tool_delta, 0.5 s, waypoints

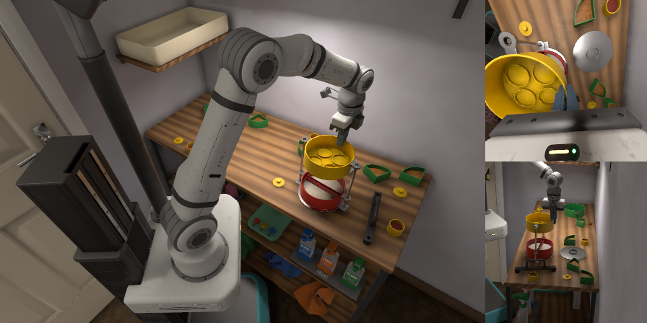R 278 601 686, 0 100 1, 70 -1 72, 3. Base. Camera 810, -5 70 72, 100 7 0

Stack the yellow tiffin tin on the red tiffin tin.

R500500562500500500497 B500500500
